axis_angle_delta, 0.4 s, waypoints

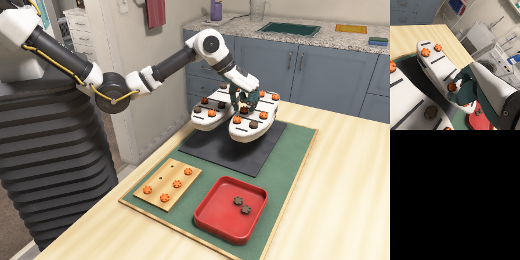R 593 -256 1016, 0 0 -100, 89 -46 0, 17, tips 15 25 125, 15 70 125, 6 42 72, -10 40 63, -21 39 58. Base. Camera 258 -942 1445, 21 80 -56, 96 -27 -4

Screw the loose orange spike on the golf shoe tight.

position: 0.0 0.0 -0.1; rotation: 0.01 0.00 1.00 52.3; gripper: 1.6; thumb: 0.0 0.0 0.0; index: 0.0 0.0 0.0; middle: 0.0 0.1 0.2; ring: 0.0 0.1 0.3; little: 0.0 0.1 0.2
base: 0.0 0.0 0.0
